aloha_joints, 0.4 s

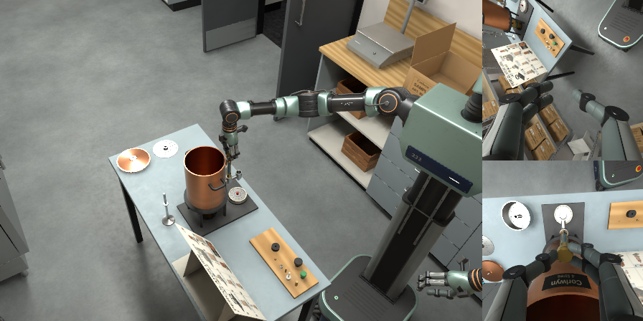R joints 23 60 56 53 -93 -109, 423 -690 1110, -1 0 -100, 18 98 -1, 14, tips 0 -15 144, 12 16 146, -12 18 145. L joints 5 36 131 69 -97 -23, 418 194 1208, 22 -53 -82, -42 70 -57, 28, tips 0 23 145, 12 -22 147, -12 -22 146. Torso joints 932. Base. Camera 1246 203 2363, -49 -48 -73, -73 68 3
[0.095, 0.636, 2.287, 1.200, -1.700, -0.403, 0.23, 0.000, 0.023, 0.145, 0.012, -0.022, 0.147, -0.012, -0.022, 0.146, 0.394, 1.044, 0.976, 0.921, -1.631, -1.898, 0.11, 0.000, -0.015, 0.144, 0.012, 0.016, 0.146, -0.012, 0.018, 0.145, 0.932, 0.000, 0.000, 0.000]

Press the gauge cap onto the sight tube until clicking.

[0.103, 0.622, 2.283, 1.192, -1.714, -0.405, 0.23, 0.000, 0.024, 0.145, 0.012, -0.022, 0.147, -0.012, -0.022, 0.146, 0.405, 1.032, 0.961, 0.905, -1.631, -1.906, 0.00, 0.000, 0.009, 0.133, 0.012, -0.008, 0.135, -0.012, 0.005, 0.141, 0.932, 0.000, 0.000, 0.000]
